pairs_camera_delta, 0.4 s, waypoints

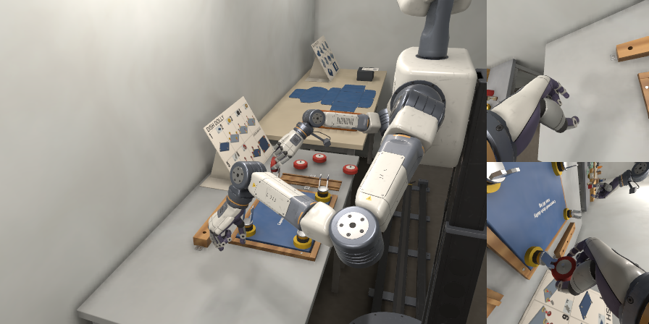R 126 4 1602, -60 59 53, -32 43 -84, 37, tips 16 11 124, 16 82 125, 6 45 63, -10 43 56, -22 42 50. L -33 222 1142, 28 85 45, 95 -30 -3, 30, tips 15 -16 124, 15 -78 125, 6 -44 74, -10 -40 66, -21 -39 59. Base. Camera 847, -4 -90 -44

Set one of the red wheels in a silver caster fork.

R: position x=+0 y=+4 z=+2 rotation rx=+0.2 ry=+0.1 rz=+0.1 grip=-16 thumb thumb_x=+0 thumb_y=+20 thumb_z=-3 index index_x=+1 index_y=-18 index_z=-2 middle middle_x=+0 middle_y=+0 middle_z=+0 ring ring_x=+0 ring_y=+0 ring_z=+0 little little_x=+0 little_y=+0 little_z=+0 | L: position x=+0 y=+0 z=+0 grip=-1 thumb thumb_x=+0 thumb_y=-1 thumb_z=+0 index index_x=+0 index_y=+0 index_z=+0 middle middle_x=+0 middle_y=+0 middle_z=-1 ring ring_x=+0 ring_y=+0 ring_z=+0 little little_x=+0 little_y=+0 little_z=+0
